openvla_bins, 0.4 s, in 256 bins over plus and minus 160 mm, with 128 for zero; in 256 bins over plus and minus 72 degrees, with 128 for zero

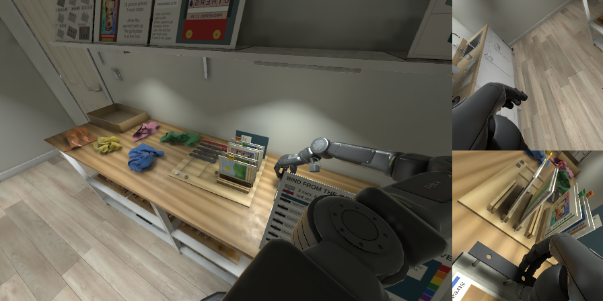R 272 122 720, 1 78 63, -89 -28 36, 17, tips 15 29 124, 23 62 126, 6 62 126, -10 43 56, -22 42 51. L -474 300 63, 0 78 62, 96 18 -22, 96, tips 15 12 123, 21 -106 124, 4 -106 125, -13 -107 122, -28 -104 102. Base. Head -43 39. Camera 618, 0 -78 -62

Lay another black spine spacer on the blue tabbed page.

128 132 126 128 129 127 7 128 128 128 128 128 128 128 128 128 128 128 128 128 128 128 128 128 128 128 128 128 255 128 128 128 128 128 128 128 128 128 128 128 128 128 128 128 128 128 128 128 128
